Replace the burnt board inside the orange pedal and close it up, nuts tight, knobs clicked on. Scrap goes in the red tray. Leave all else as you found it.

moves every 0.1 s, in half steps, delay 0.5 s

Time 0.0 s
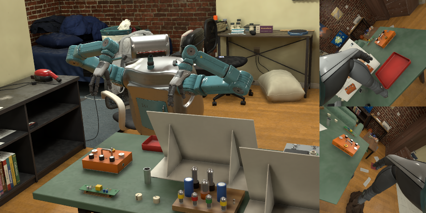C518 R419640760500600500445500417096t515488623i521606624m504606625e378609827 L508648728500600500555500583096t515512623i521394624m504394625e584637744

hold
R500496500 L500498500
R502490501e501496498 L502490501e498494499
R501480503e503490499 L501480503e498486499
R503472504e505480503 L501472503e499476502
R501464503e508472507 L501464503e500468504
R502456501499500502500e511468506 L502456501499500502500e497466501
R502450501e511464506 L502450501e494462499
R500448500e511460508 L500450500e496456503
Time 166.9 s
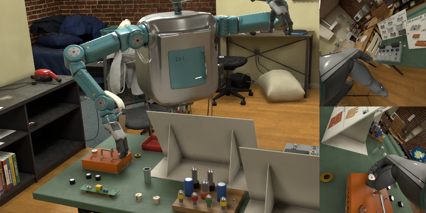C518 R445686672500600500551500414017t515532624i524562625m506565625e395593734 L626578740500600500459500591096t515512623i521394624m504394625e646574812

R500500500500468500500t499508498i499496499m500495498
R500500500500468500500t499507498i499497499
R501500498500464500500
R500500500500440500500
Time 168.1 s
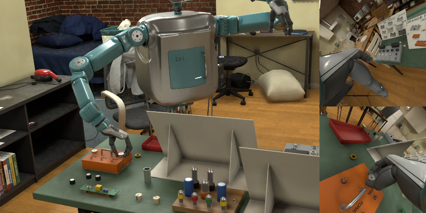C518 R445686672500600500600500507017t516532624i524563625m506564625e402607729 L626578740500600500459500591096t515512623i521394624m504394625e646574811

R503500499501476503500
R502500501
hold
Rt499509498i499498500m500497499
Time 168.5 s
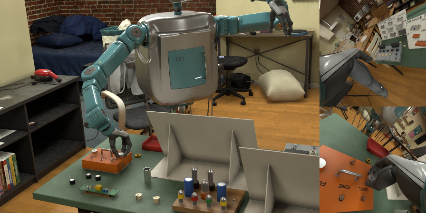C518 R445686672501600500568499573016t516531624i524561625m506563625e418614717 L626578740500600500459500591096t515512623i521394624m504394625e646574811

R502500501499502502500t500503499i500499500m500499500
R502498501499504502500t500499500i500501500m500501500
R502492501499508502500t500499500m500501500
R500486500499512502500t500499500i500503500m500502500
R500484500500524500500t500499500i500503500m500503500
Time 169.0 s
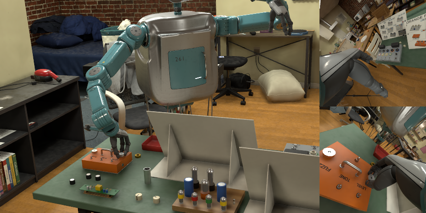C518 R445686671501600501554499584017t516531624i524561625m506563625e424614712 L626578740500600500459500591096t515512623i521394624m504394625e646574811

R497486501500538500500t500497500i500504500m500504500
R497490501500564500500t500496500
R497496501500590500500t499497499i500503500
R499500502500602500500m500501500
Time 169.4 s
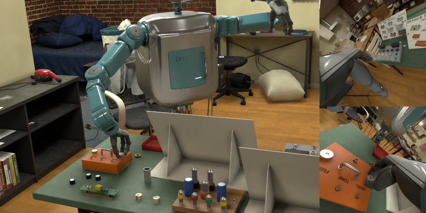C518 R445684672500600500558500581021t516528625i524563625m506565625e422613713 L626578740500600500459500591096t515512623i521394624m504394625e646574811

R500500500498604499500i500502501e426448560
R500500500498604499500
R500498500498600499500
R502498501499580497500
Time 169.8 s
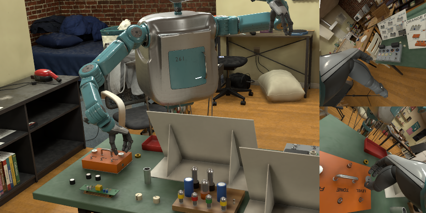C518 R445682672500600501588500547028t516525625i524567625m506568625e411611721 L626578740500600500459500591096t515512623i521394624m504394625e646574811

R502500501499556497500t500500501
R500502500500546500500
R498502499499544502500
R500500500500540500500
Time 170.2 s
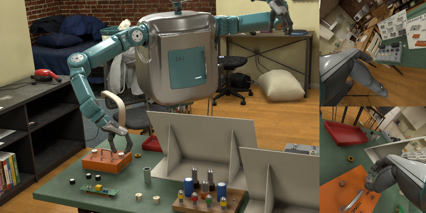C518 R445682672499600500596501474030t515524624i524569626m506569625e398598731 L626578740500600500459500591096t515512623i521394624m504394625e646574812

R502500501501536498500
R502500501500532500500
R502500501500530500500
R502500501500532500500
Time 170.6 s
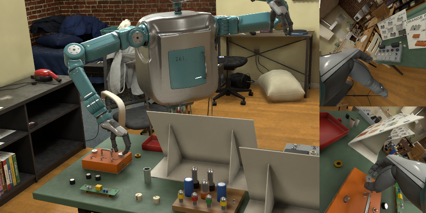C518 R445682672499600501582501442030t515524625i524569626m506569625e396592733 L626578740500600500459500591096t515512623i521394624m504394625e646574812

R500500500500532500500
R499498497498532499500
R501500498500544500500e497518510
R503500499500570500500
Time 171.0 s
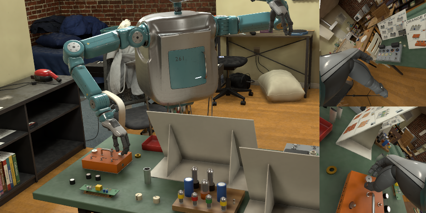C518 R445682672500600501563501422030t515524625i524569626m506569625e395588733 L626578740500600500459500591096t515512623i521394624m504394625e646574812

R500500500500592500500
R500496496497600501500
R499502497499594502500
R502512501500570500500
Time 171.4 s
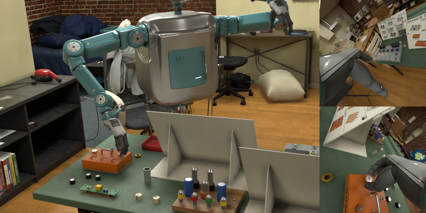C518 R445682672500600500544500410030t515524625i524569626m506569625e395588733 L626578740500600500459500591096t515512623i521394624m504394625e646574812

R504518502500544500500
R502518501499524502500
R502514501502514501500
R503508499
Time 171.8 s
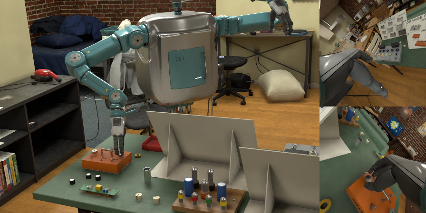C518 R445682672500600500472500404030t515524625i524569626m506569625e398607738 L626578740500600500459500591096t515512623i521394624m504394625e646574811

hold
hold
hold
R500500500498498499500t500506500i500494500m500496501
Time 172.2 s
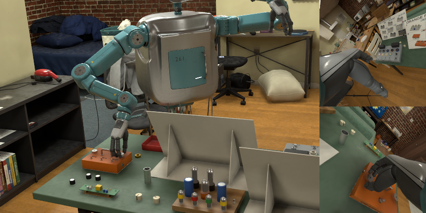C518 R445685672500600500452500412030t515524625i524569626m506569625e402617739 L626578740500600500459500591096t515512623i521394624m504394625e646574811

hold
R500500500500496500500t500506500i500493500m500495500
Rt500505499m500494499
R499500502500496500500i499497499m500498499
R499500502500488500500t500507497i499496498m500496498
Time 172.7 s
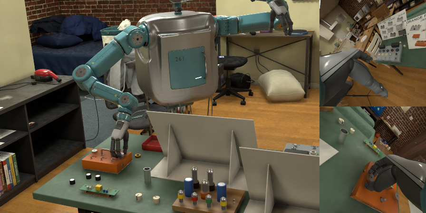C518 R445686672500600500451500413028t515525625i524568626m506568625e403618739 L626578740500600500459500591096t515512623i521394624m504394625e646574811

R499500502500454500500t500511496i499494497m500495497
R499500502500418500500t500510497
R499498502500400500500i499494498m500495498
R499498502500400500500
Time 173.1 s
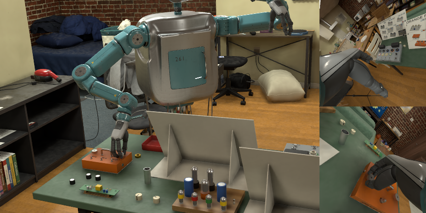C518 R445686672500600500452500412018t516530625i524563626m506564626e403618739 L626578740500600500459500591096t515512623i521394624m504394625e646574811

R499498502500424500500
R500498500501448498500
R500498500501460498500
R499498502500464500500
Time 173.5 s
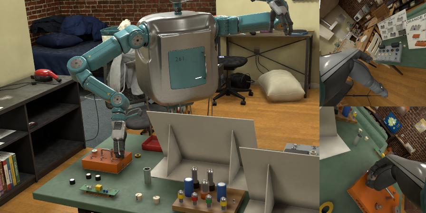C518 R445686672500600500492500400017t516532624i524563625m506564625e397608739 L626578740500600500459500591096t515512623i521394624m504394625e646574811

R499500502500464500500
R499500502500464500500
R500500500500466500500
R500500500500468500500
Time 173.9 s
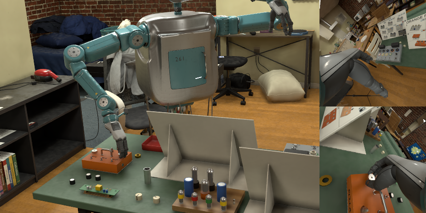C518 R445686672500600501545501411017t516532624i524563625m506564625e395593734 L626578740500600500459500591096t515512623i521394624m504394625e646574811

R500498500500470500500
R500500500500470500500
R500500500500468500500
R500498500500466500500
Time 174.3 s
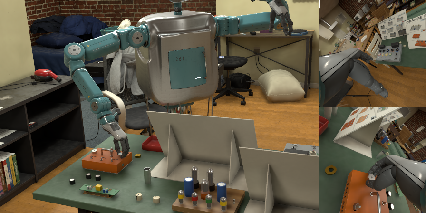C518 R445686672500600500564500423017t516532624i524563625m506564625e395591733 L626578740500600500459500591096t515512623i521394624m504394625e646574811

R500500500500444500500
R500500500500416500500
R500498500498402499500
R498500499500398500500
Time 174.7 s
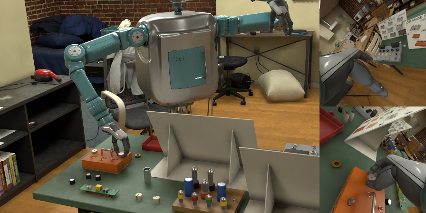C518 R445686672500600500582500442017t516532624i524562625m506564625e396594732 L626578740500600500459500591096t515512623i521394624m504394625e646574811

R501502498502396501500
R501502498501396503500
R501500498499398502500
R503500499499400502500e573504442
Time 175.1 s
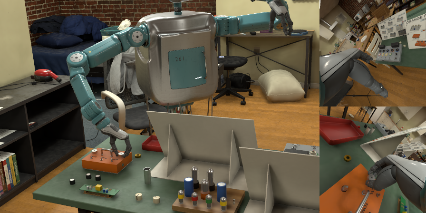C518 R445686672500600500599500484017t515532624i524562625m506564625e399601731 L626578740500600500459500591096t515512623i521394624m504394625e646574811

R503498499501430503500
hold
Rt500512497i499497500
hold
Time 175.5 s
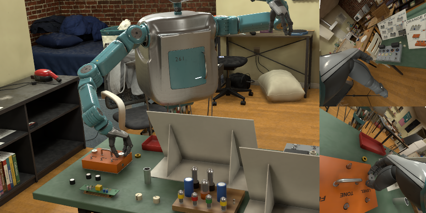C518 R445686672501600500577499564017t515531624i524561625m506564625e417614717 L626578740500600500459500591096t515512623i521394624m504394625e646574811

R500500500499500502500
R500496500
R502492501
R502494501499500502500
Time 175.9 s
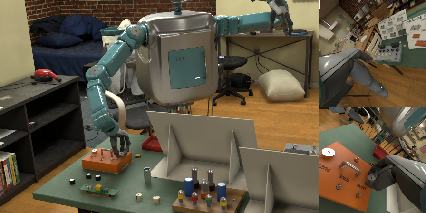C518 R445686672501600501554499584017t516530624i524561625m506563625e423613712 L626578740500600500459500591096t515512623i521394624m504394625e646574811

hold
R500498500
hold
hold
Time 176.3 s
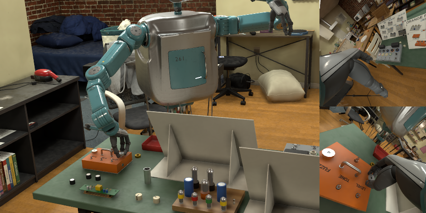C518 R445685671501600501554499584017t516531624i524562626m506563625e423613712 L626578740500600500459500591096t515512623i521394624m504394625e646574812

hold
R501476498499504502500
R498454495499516502500
R492456485499546502500i500495498
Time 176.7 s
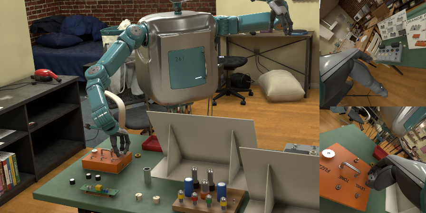C518 R445684671501600500554499584017t516531624i524562626m506563625e423613712 L626578740500600500459500591096t515512623i521394624m504394625e646574812

R488470473500578500500
R487486466500594500500
R486496463500598500500
R488500464500598500500e450474537
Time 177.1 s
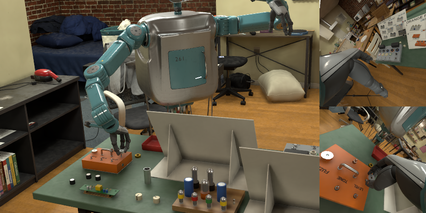C518 R445679671500600500558500582017t515531624i524562626m506564625e420611713 L626578740500600500459500591096t515512623i521394624m504394625e646574812

R485500465498598499500e448468542
R485500465498600499500e450464541
R487500466498598499500
R488500468498588499500
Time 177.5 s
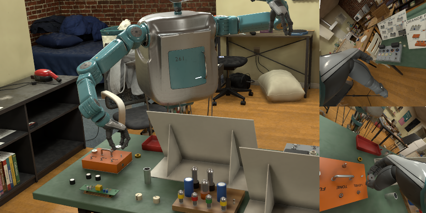C518 R442676664500600501595500531016t515532624i524561625m506564625e411608719 L626578740500600500459500591096t515512623i521394624m504394625e646574812

R490500472498576499500
R491502475499570502500
R492502477499564502500
R494498478498560499500
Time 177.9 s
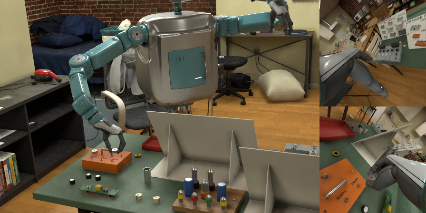C518 R440675658500600501595500468016t515532624i524561625m506564625e403603726 L626578740500600500459500591096t515512623i521394624m504394625e646574811

R494500481498558499500
R494500478500564500500e504526505
R492500473500574500500e512554507
R487506470498582499500e524568502
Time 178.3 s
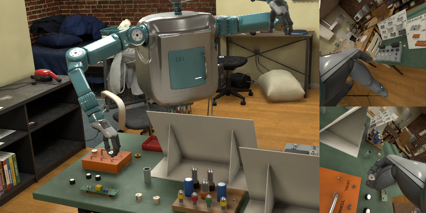C518 R437676652499600501563501422016t515532624i524561625m506564625e399596729 L626578740500600500459500591096t515512623i521394624m504394625e646574811

R486516467497588501500
R488536471499580502500
R494560481499552502500t502511497i499496499
R498576492500524500500
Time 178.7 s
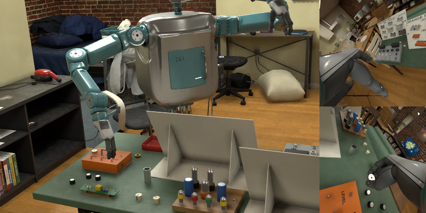C518 R436676647500600501515501401016t515532624i524561625m506564625e400600729 L626578740500600500459500591096t515512623i521394624m504394625e646574811

R498578499
R499568502
R501546503
R501526503
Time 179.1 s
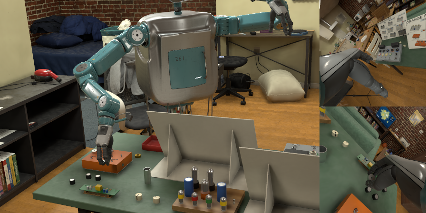C518 R434683641500600500463500407016t515532624i524561625m506564625e409616727 L626578740500600500459500591096t515512623i521394624m504394625e646574812

hold
hold
R500502500
hold
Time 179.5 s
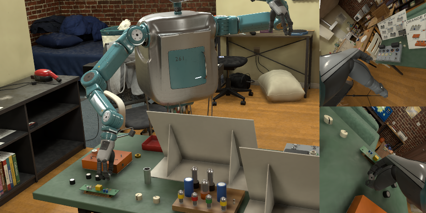C518 R434697641501600500460501408016t516532624i524562625m506564625e416623727 L626578740500600500459500591096t515512623i521394624m504394625e646574812

Rt501506498i499497499m500497499
Rt500501500i500499500m500499500
Rt500499500i500501500m500501500
Rt500499500i500502500m500502500
R500500500t500498500i500503500m500502500
R500496500t500497500i500503500m500503500
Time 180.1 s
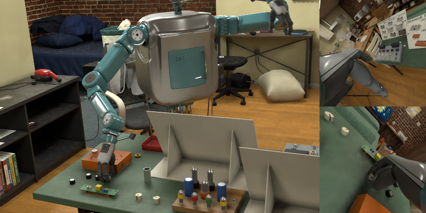C518 R434698641500600500460500408017t516532624i524562625m506564625e416624727 L626578740500600500459500591096t515512623i521394624m504394625e646574812

R498488499t500493500i500507500m500505500
R498478499m500504500
R500472500t500496500m500502500
R500468500
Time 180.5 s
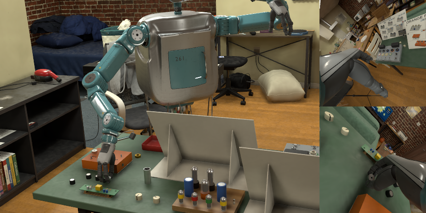C518 R434698641501600500460500408020t515530624i524564625m506566625e416624727 L626578740500600500459500591096t515512623i521394624m504394625e646574812

R500472500
R500486500
hold
hold
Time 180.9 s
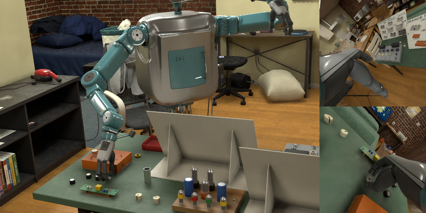C518 R434694641500600500460500408032t515524624i524570625m506571625e414622727 L626578740500600500459500591096t515512623i521394624m504394625e646574812

hold
Re510520507
Re518538517
R500500500e527546522
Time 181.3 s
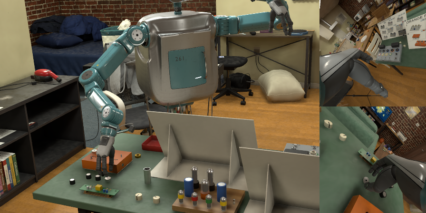C518 R434690641500600500460500408032t515523624i524571625m506571625e413620727 L626578740500600500459500591096t515512623i521394624m504394625e646574812

Re531546522
Re537546520
Re542546518
Re546544516
Re550540513
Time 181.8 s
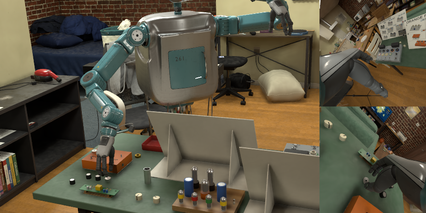C518 R434690641501600500460500408032t515523624i524571625m506571625e416627730 L626578740500600500459500591096t515512623i521394624m504394625e646574811

Re553536511
R500500500
hold
hold
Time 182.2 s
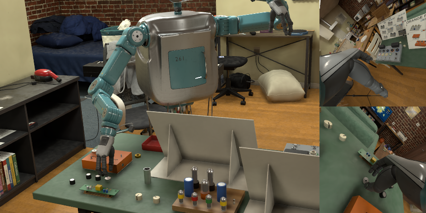C518 R434690641501600500460501408032t515523624i524571625m506571625e425636734 L626578740500600500459500591096t515512623i521394624m504394625e646574811

R500500500
hold
R500494500
R500474500
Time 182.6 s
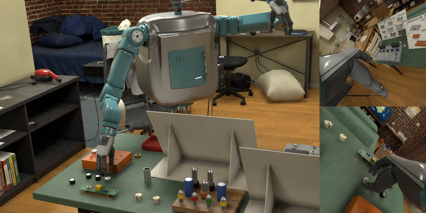C518 R434690641501600500460501408032t515523624i524571625m506571625e432641735 L626578740500600500459500591096t515512623i521394624m504394625e646574811

R499452502500502500500
R495436513500508500500
R488436530500518500500
R476458557502536501500
R467482582502550501500
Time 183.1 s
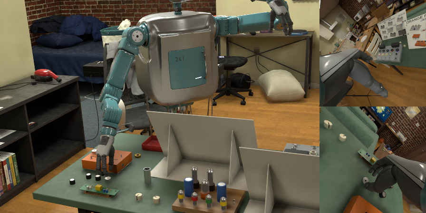C518 R434689641500600500460500408032t515523624i524571625m506571625e431641735 L626578740500600500459500591096t515512623i521394624m504394625e646574811

R463496594502558501500
R459500596500560500500
R459502596502560501500
R460504594502560501500
